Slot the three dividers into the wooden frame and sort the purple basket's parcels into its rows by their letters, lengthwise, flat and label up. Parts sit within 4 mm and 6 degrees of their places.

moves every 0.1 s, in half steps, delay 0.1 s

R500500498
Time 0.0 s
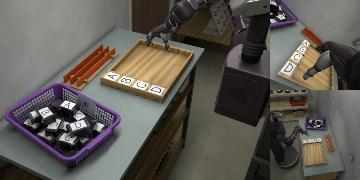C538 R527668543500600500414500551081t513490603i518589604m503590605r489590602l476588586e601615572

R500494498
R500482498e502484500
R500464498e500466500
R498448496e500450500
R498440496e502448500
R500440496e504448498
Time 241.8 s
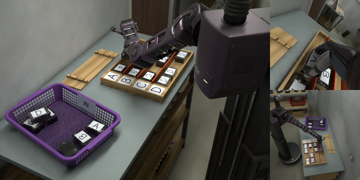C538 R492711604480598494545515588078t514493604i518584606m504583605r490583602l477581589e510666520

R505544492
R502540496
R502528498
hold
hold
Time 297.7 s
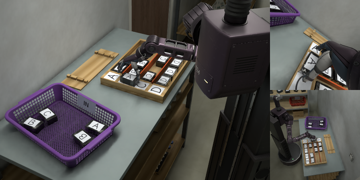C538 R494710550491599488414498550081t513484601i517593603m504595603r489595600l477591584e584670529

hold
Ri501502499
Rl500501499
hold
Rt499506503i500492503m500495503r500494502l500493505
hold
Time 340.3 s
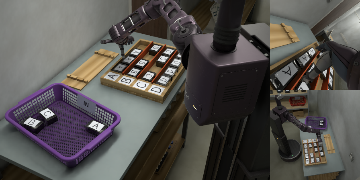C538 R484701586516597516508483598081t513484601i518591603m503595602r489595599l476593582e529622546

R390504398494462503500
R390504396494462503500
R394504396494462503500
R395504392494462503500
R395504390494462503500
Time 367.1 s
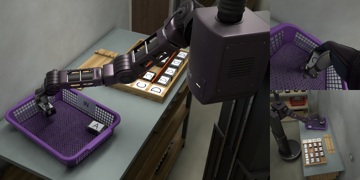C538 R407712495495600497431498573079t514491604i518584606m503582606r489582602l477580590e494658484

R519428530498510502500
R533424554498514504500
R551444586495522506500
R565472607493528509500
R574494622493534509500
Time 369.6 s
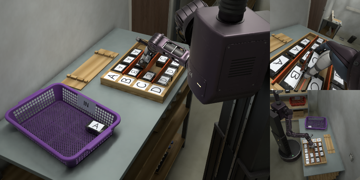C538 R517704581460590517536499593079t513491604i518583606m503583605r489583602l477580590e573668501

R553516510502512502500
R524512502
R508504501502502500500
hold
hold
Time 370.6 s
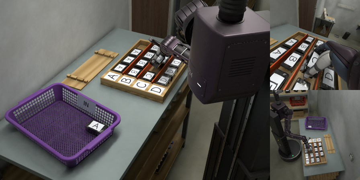C538 R530707584459589523545498589079t514491604i518583606m503582605r490582602l477580590e578667498

R496498498
R494498495t498513503r500497500
R494500495
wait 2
R498498498r500496501
hold
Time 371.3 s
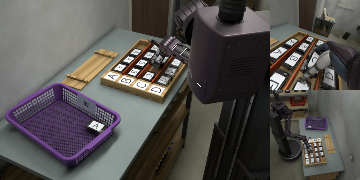C538 R529707584460589523545498589080t513491604i518583606m503582605r489582602l477580590e577667498

R500508496498498500500
R504520496
R504530496
R502534496500498500500
R498532496
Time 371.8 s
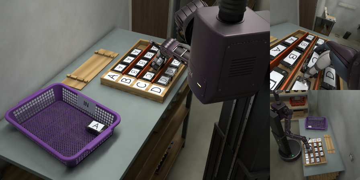C538 R530711584459589521545499590080t513491604i518583606m503582605r489582602l477580590e577668498

R498528496
R498518498
hold
hold
hold
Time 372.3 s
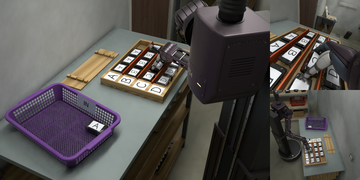C538 R530716583459589521544499590080t513491604i518583606m503582605r489582602l477580590e575669497

Rt499507502i500497501m500497500r500498500
Rt500501500i500499500m500499500r500499500
Rt500498499i500502499m500502500r500502500l500502499
Rt500497499i500504499m500504500r500503500l500504498
Rt500497499i500505498m500505500r500505500l500504498
Rt500499500i500506498m500507499r500507499l500505498
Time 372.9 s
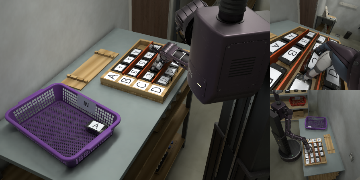C538 R530716583459589521544499590081t513488603i518583606m503584605r489584602l477582589e575669497

Rt500501500l500508495
Ri500505498r500504499l500505497
hold
hold
R497492494
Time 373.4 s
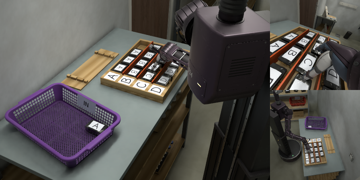C538 R530716583459589521544499590081t513488602i517587605m503591604r489591601l477589585e575669497

R493480485500496500500
R485472466498488496500
R472476437497478492500
R459484407497468488500e535494472
R450490384495462485500e536492466
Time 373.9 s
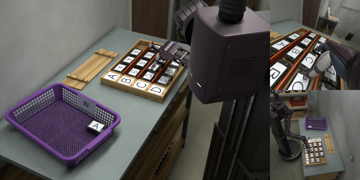C538 R527712578460590518538499593081t513488602i517587605m503591604r489592601l477590584e578668495

R443490369496456483500e534492467
R442488365496454481500e525494468
R438488365498452482500e526490487
R435488369500452482500e528476525
R431490370500452482500e519464566
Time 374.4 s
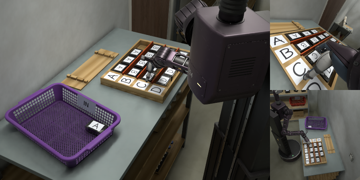C538 R515709549469595504505498600081t513488602i517587605m503591604r489592601l477590584e585667487

R429492372500452480500e497468586
R425492373502452480500e467492569
R420490377504450480500e443522530
R414488378506450483500e426558458
R408488380508448483500e409584370
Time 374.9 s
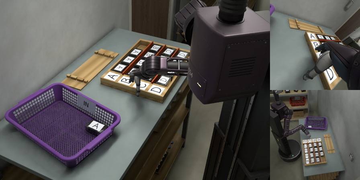C538 R499707520484599496467498594081t513488602i517587605m503591604r489592601l477590584e583664499

R404488383510450483500e396582322
R401488385512450483500e387558329
R399490391514450483500e393530374
R400494395516448486500e402512413
R407504404515452488500e420506459
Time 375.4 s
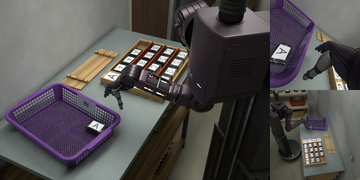C538 R477704493498600501432498573081t513488602i517588605m503591604r489592601l477590584e559679467

R422528417513460491500e442504514
R446548440509472495500e462504552
R471560467504484496500e484502555
R491550487e497502532
R500530496
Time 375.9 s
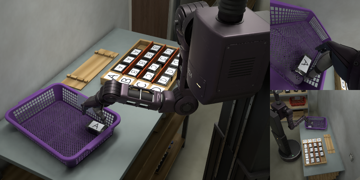C538 R461711476504599511414498550081t513488602i517588605m503591604r489592601l477590584e546680468

hold
hold
hold
hold
hold
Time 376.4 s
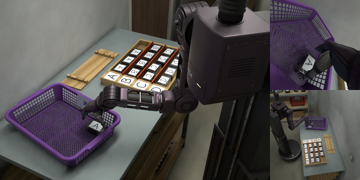C538 R461715476504599511413498550081t513488602i517588604m503591604r489592601l477590584e546680470

hold
R502500498
hold
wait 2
R500518498t500496498i500505497m500504498r500504498l499503498
R500536498i500505497
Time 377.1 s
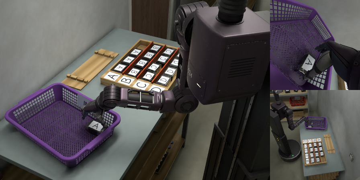C538 R461715476504599511413498550081t513488602i517589604m503591604r489592601l477590584e547680470

R500548498502502500500i500505497
R500542498l500501499
R500526498
R500510498
Rl500501499
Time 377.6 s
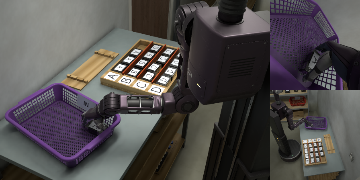C538 R461723476504599511414498551081t513484600i517591603m503595602r489595599l477591584e547680469

hold
R500500498
Rt500505503i500494502m500495503r500494503l499494503
hold
Rt500506502i500495501m500495502l500495503
Rt500506502i501498500m500494501r500495501l500495503
Rt499500500i501504499m500494500r500495500l500495502
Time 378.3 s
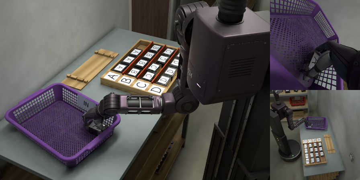C538 R461723476504599511414498551081t513488603i517583606m503590605r489590602l477582589e547680469

Rt500499500m500495500l500496502
Rm500495500r500496500l500496502
Rm500495500r500495500l500492501
Rm500495500
Rt500504501i500499500m501500500r500497500l500503499
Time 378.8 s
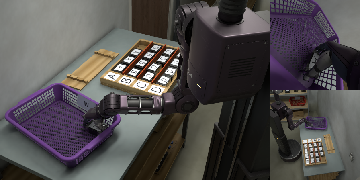C538 R461723476504599511414498551081t513487602i518587605m503582605r489582602l477572592e547680469

Rt500511503i499496501m501500500l499510498
Rt499517504i499493502m500498500
R500490498t499517504i500493502m500495500r500497500
R500472498t499517503i500493501m500491500l500499500
R498444502500496500500t499516503i500491501m500490500r501495501l501497501
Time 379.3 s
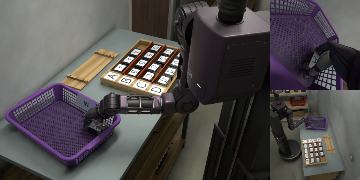C538 R461723476504599511414498551080t513492604i517584606m503583605r489582602l476581590e547680469

R495414506498488502500
R493402513494476501500i500493501
R490410523492462503500r500497500
R485432533490450503500e486484613
R480454538488440503500e487470645
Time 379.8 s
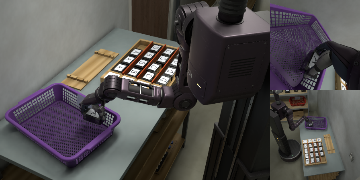C538 R460706478502600509408498539079t514491604i517582606m503582605r489581602l477578591e545680475

R478466542484436502500e484456653
R478474542482434500500e480440655
R478474542482434498500e475430642
R478474542484434496500t497516503r501496500
R476474542484436496500
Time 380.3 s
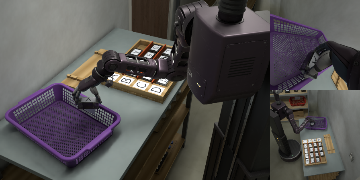C538 R455697488499600497401499489079t514491604i517582606m503582605r489581602l477578591e541669509

R476474542485436494500
R474474541485434492500
R474474539485434490500e424420554
R474474537487436491500e415416543
R476474540489438489500t500517503m500492500r500496501e409420525
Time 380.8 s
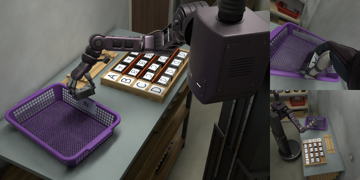C538 R449692497509599487420499440079t512491604i517582606m503582605r490580602l477578591e528653526

R478484536489444489500e410442499
R483500526491454491500e419460484
R488522517495466493500e436474479
R495540510498480498500t499516503r500497500e456488479
R500540504e475500485
